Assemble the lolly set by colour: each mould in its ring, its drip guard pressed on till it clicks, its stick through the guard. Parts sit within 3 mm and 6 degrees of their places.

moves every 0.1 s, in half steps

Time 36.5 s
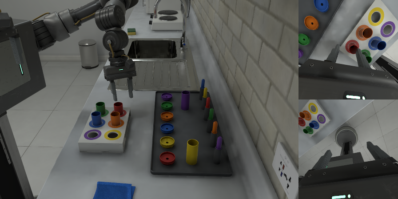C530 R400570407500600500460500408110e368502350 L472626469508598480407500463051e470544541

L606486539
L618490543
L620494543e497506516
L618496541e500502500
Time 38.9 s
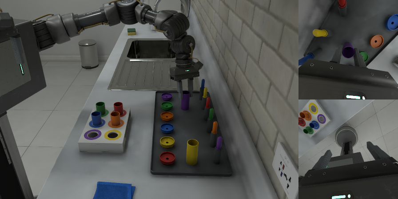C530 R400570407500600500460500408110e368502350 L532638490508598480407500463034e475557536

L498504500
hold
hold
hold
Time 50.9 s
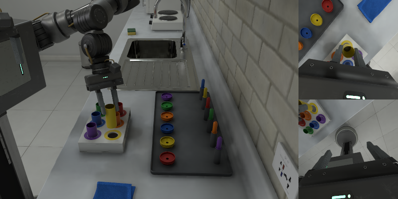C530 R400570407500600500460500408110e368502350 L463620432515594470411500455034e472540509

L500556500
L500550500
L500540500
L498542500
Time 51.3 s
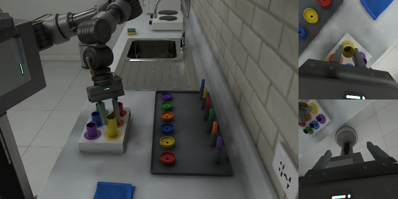C530 R400570407500600500460500408110e368502350 L463629432515594470411500455034e475548507

L498548500e508528491
L500540500
L500526500
hold
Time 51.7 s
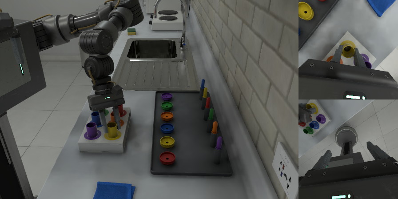C530 R400571407500600500460500408110e368502350 L463637431515594470411500455034e476553505

hold
L500500502
hold
hold
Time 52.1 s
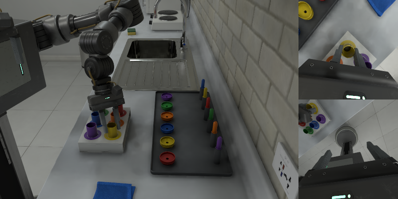C530 R400570407500600500460500408110e368502350 L463637432515594470411500455034e476553505

L500500500500500500512
hold
hold
hold
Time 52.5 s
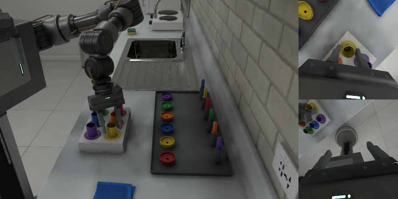C530 R400570407500600500460500408110e368502350 L463637432515594470411500455046e476553505

hold
hold
L500482500
L500464500
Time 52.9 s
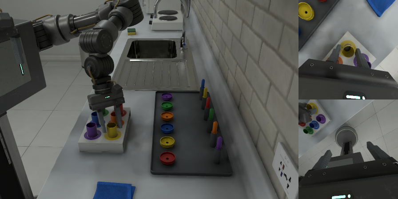C530 R400571407500600500460500408110e368502350 L463635432515594470411500455046e476552506

L502452500
L507456504500500500519
L536472514504502501500
L568494527509502504500
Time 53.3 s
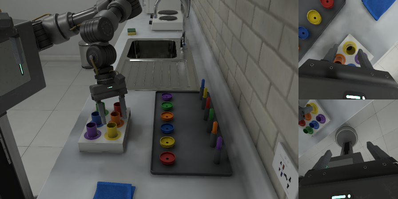C530 R399570407500600500460500408110e368502350 L468627433515595471410500456065e475547509

L598514539518504510500
L613524546526508514500e502506500
L620532550532510515500
L616532549532508513500e497500448
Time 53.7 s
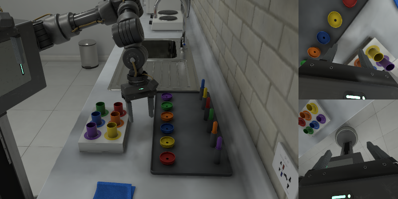C530 R400570407500600500460500408110e368502350 L490633443504599488408499460065e475549510

L609536545527506510500e496506440
L604538542519504506500
L581540533
L553538521504502499500
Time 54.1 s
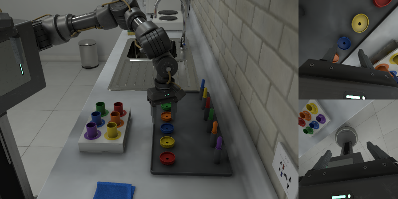C530 R400571407500600500460500408110e368502350 L509640450499600499407499463065e475552500

L526530512
L510520502
hold
hold
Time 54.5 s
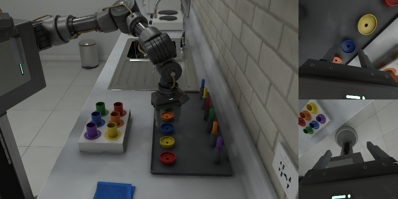C530 R400570407500600500460500408110e368502350 L511644451500600500407500463065e476556498

hold
hold
L498510502
L498522502
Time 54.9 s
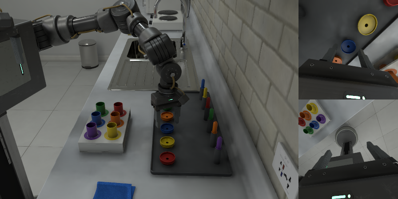C530 R400570407500600500460500408110e368502350 L511645451500600500407500463065e476556498

L498530500
L500530500500500500460
L500524500
L500514500
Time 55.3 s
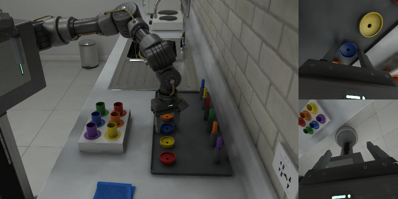C530 R400571407500600500460500408110e368502350 L511650451500600500407500463056e476560498

hold
hold
hold
hold
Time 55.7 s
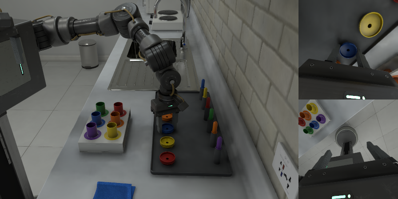C530 R400570407500600500460500408110e368502350 L511651451500600500407500463049e477560498

hold
hold
L500484500
L496468499
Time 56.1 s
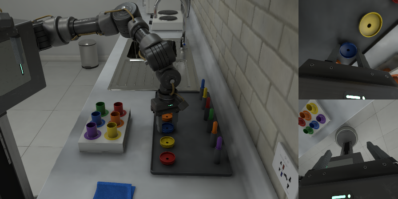C530 R400571407500600500460500408110e368502350 L511649451500600500407500463049e476560498

L484448501
L463438500e491450523
L433438500
L404440500e486438538
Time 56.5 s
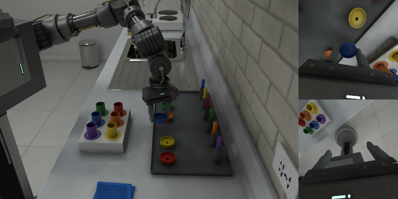C530 R400571407500600500460500408110e368502350 L501637451501600500407501463049e475551503

L387448501e484440536
L382452500e484448527
L380458499e486462519
L380462499e483462511
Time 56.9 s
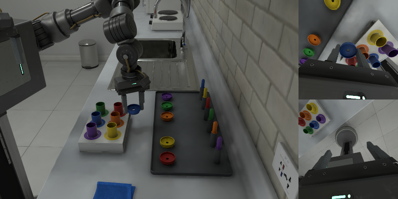C530 R400571407500600500460500408110e369502350 L478628451501600500407501463049e472540509

L378466499e476448499
L378468499e473448490
L385480501e479464483
L398492499
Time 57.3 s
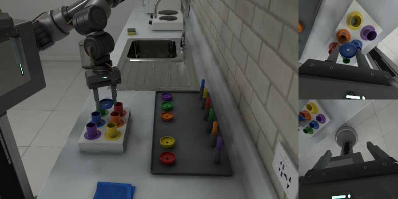C530 R400570407500600500460500408110e368502350 L454622451501600500407501463049e467531508

L427510499
L457526499
L482526500
L494518499
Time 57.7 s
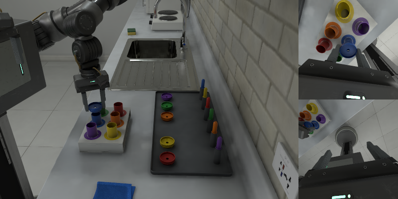C530 R400571407500600500460500408110e368502350 L446626451500600500407500463049e467532503

hold
hold
hold
L500500500
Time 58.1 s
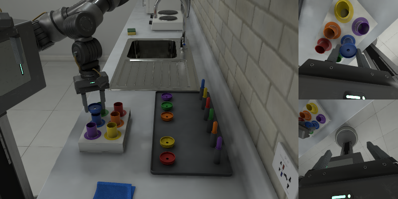C530 R400570407500600500460500408110e368502350 L446627451500600500407500463049e468533503

hold
L500506500
L500516500
L500524500
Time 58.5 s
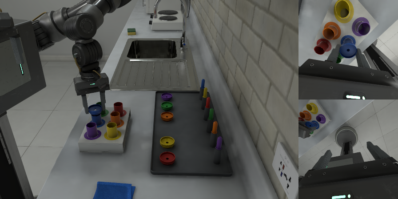C530 R400570407500600500460500408110e368502350 L446629451500600500407500463049e468534502

L500530500
L500530500
L500524500
L500522500
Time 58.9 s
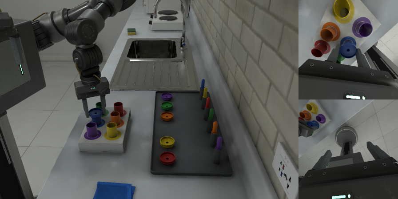C530 R399570407500600500460500408110e368502350 L446632451501600500407501463049e470537501

hold
hold
hold
hold
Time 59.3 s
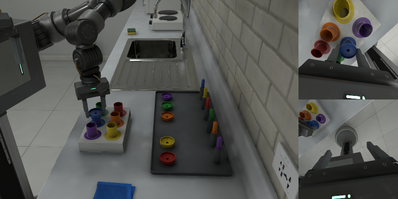C530 R399571407500600500460500408110e369502350 L446633450501600500407501463049e470537501

L500510502
L500502502502500502510
hold
hold
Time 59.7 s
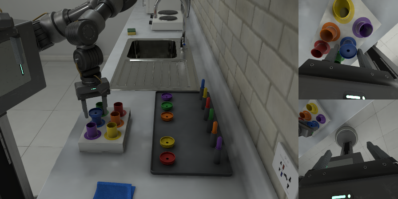C530 R400571407500600500460500408110e368502350 L446633450500600500407500463057e470538501

hold
hold
L500498500
hold
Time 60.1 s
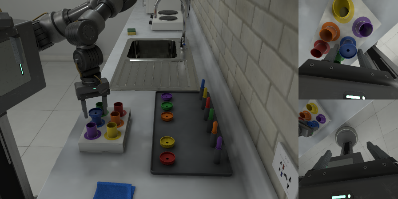C530 R400570407500600500460500408110e368502350 L446633451500600500407500463059e470538501

hold
L500480500
L500460500e485466511
L498448500e480458516
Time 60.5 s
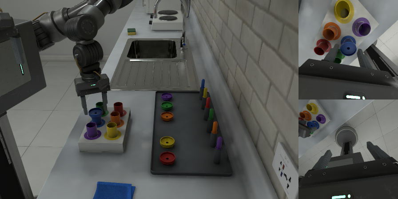C530 R400570407500600500460500408110e368502350 L446628451500600500407500463059e469535502

L503450505e483462521
L525466517500498500500
L553484531500498500506
L583504552500498500500
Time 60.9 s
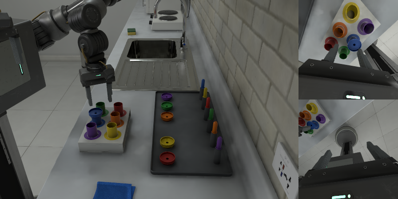C530 R399570407500600500460500408110e369502350 L451622454500600500407500463059e467530509

L605514565500496500500
L613520573500494500500e511528582
L616524571500494498500e507528573
L614524571500494498500e505528562
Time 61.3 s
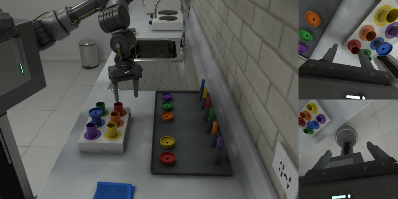C530 R400570407500600500460500408110e368502350 L476626469499600500409499459065e470536525

L614526571500494498500e505530552
L616530571500494498500e506530540
L614536571500494498500e508532528
L610540568e511534517
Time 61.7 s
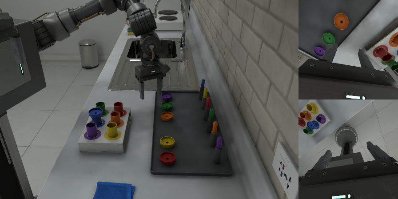C530 R400570407500600500460500408110e368502350 L499632483499600500411499455065e471542534

L601544562500498498500e511532504
L576548547e513536497
L549548529
L524536511
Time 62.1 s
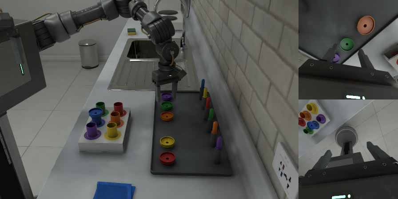C530 R400570407500600500460500408110e368502350 L513642492499600500411499455065e473549534

L507522504
hold
L498502498
L500500498
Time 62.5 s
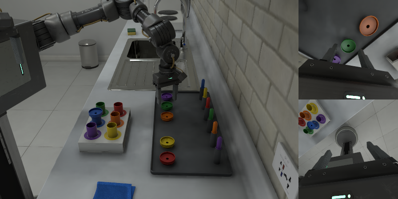C530 R400570407500600500460500408110e368502350 L513643492500600500411500455065e474551534

hold
hold
L500510500
L498522500
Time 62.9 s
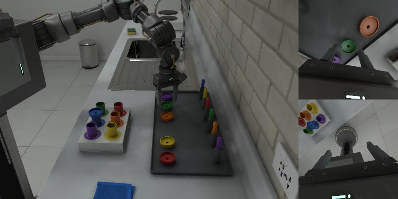C530 R400570407500600500460500408110e368502350 L513645492500600500411500455065e474552534

L498530500
L500532500500500500460e507532504
L500524500
L500514500
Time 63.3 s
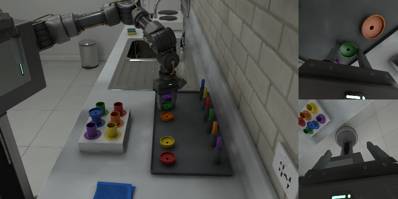C530 R400571407500600500460500408110e368502350 L513650492500600500411500455050e475557535

hold
hold
hold
hold
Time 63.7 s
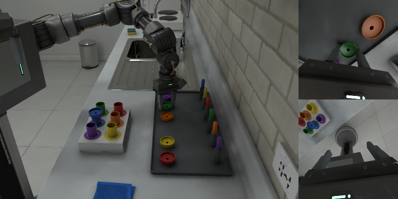C530 R400570407500600500460500408110e368502350 L513650492500600500411500455049e475557534

hold
hold
L498486500
L493470496
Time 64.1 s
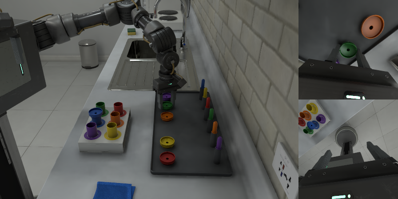C530 R400571407500600500460500408110e368502350 L513649492500600500411500455049e475557535

L466450487
L437440479
L410436469
L397444464
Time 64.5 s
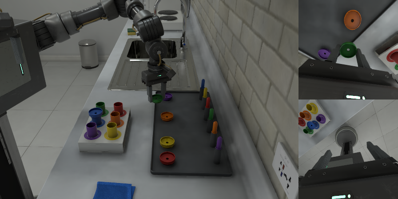C530 R400570407500600500460500408110e368502350 L499637487501600500411501455049e473550538

L390450461e485458503
L388454458e484448490
L388458458e482442478
L384460459e483448472
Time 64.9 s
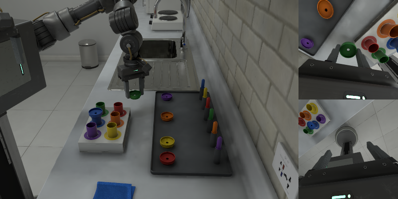C530 R400571407500600500460500408110e368502350 L477628479501600500411501455049e469540537

L382462459e487454467
L384466459e489460457
L392478461e492464449
L405490466
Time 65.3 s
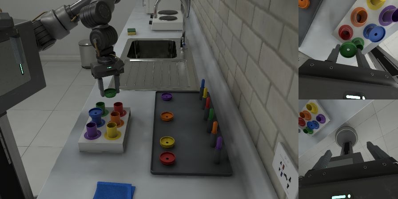C530 R400570407500600500460500408110e368502350 L455623471501600500411501455049e467532529

L432508473
L458522485
L479524494
L494518499
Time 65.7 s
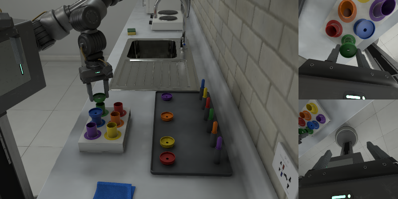C530 R400571407500600500460500408110e369502350 L447626468500600500411500455049e468531521

L500508500
hold
hold
L500510500
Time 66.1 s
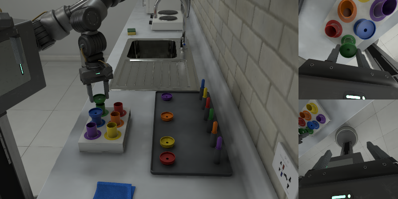C530 R400570407500600500460500408110e369502350 L447627468500600500411500455049e468532521

L502522500
L502530500
L500530498
L500526500
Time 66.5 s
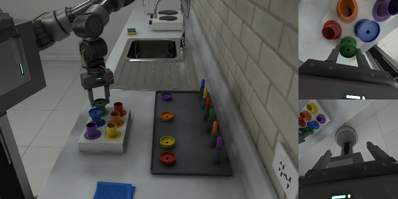C530 R400570407500600500460500408110e369502350 L447632468500600500411500455049e470536519

L500522500
hold
L502522502
hold
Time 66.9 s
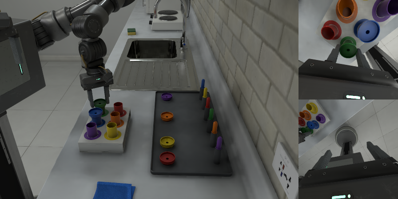C530 R399571407500600500460500408110e369502350 L447632468501600500411500455049e471537518

L502520502
hold
L502514502
L502506502
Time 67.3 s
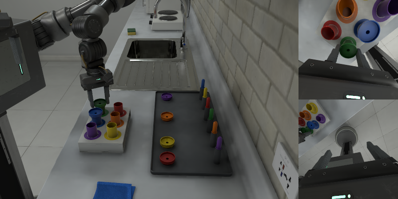C530 R399571407500600500460500408110e369502350 L447632468501600500411500455049e471537518

L502502502502500502510
hold
L500502502
hold
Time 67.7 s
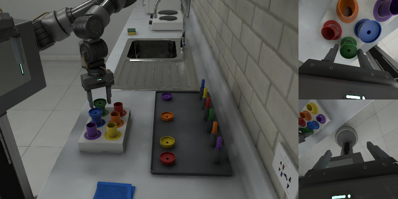C530 R400570407500600500460500408110e368502350 L447633468500600500411500455059e471537519

hold
hold
hold
L500484500
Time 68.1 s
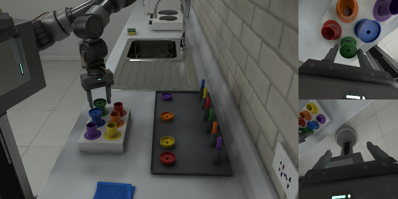C530 R400570407500600500460500408110e368502350 L447632468500600500411500455059e471537518

L500466500
L500450500e478460518
L502450502e475460521
L516462512
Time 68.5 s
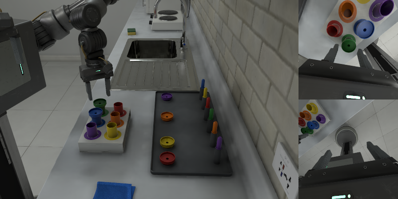C530 R400570407500600500460500408110e368502350 L448623469500600500411500455059e467530522

L534480523500500500506
L563500542
L588514557
L602522568
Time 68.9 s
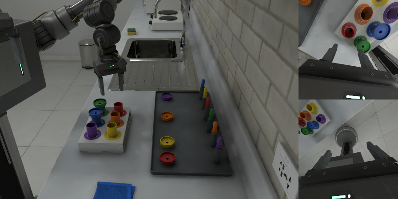C530 R400570407500600500460500408110e368502350 L461623477500600500411500455065e467533533

L604526571e499536573
L604528571e497534561
L604528569e498534551
L603530566e500532541
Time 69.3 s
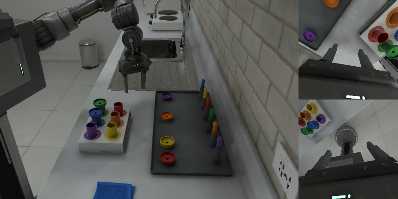C530 R400570407500600500460500408110e368502350 L482629491499600500411499455065e466541547

L604532569e502532531
L604532569e504528519
L600534568e506528509
L594534560e508524502
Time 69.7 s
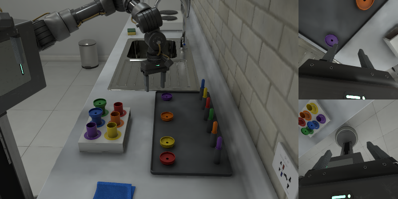C530 R400571407500600500460500408110e368502350 L503635505499600500411499455065e467547551

L583536554e511526494
L560534537e512524492
L538534524e510520492
L518524510
